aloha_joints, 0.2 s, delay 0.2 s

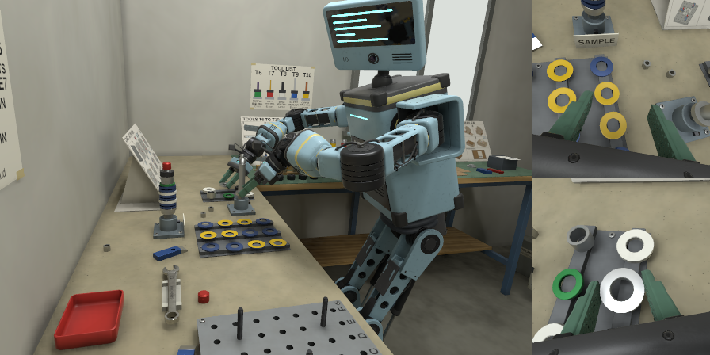R joints 95 53 -100 98 52 -29 -143, 603 -236 45, 62 35 -70, 49 -87 0, 48. L joints 93 42 -87 118 36 -70 -110, 545 128 130, 69 -17 -71, -24 -97 0, 66. Torso joints 472. Base. Camera 619 1209 463, -13 -96 -26, -99 12 4
[1.631, 0.736, -1.513, 2.062, 0.633, -1.223, -1.924, 0.60, 1.661, 0.927, -1.753, 1.708, 0.915, -0.514, -2.501, 0.44, 0.472, 0.000, 0.000, 0.000]

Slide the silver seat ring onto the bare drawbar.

[1.631, 0.737, -1.513, 2.061, 0.632, -1.222, -1.924, 0.60, 1.784, 0.906, -1.692, 1.865, 0.956, -0.725, -2.415, 0.32, 0.472, 0.000, 0.000, 0.000]
